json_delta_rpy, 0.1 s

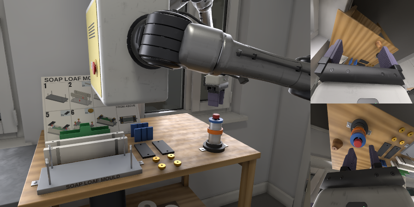R 345 -20 195, 1 0 -100, -86 -51 0, 35. L 533 320 277, 0 0 -100, 36 -93 0, 94. Base. Camera -162 -673 387, 36 90 -24, 93 -37 0

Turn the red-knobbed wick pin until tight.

{"right": {"position": {"x": -10.6, "y": -7.4, "z": 5.6}, "rotation": {"roll": 0.0, "pitch": -0.2, "yaw": 2.0}, "grip": 0.62}}
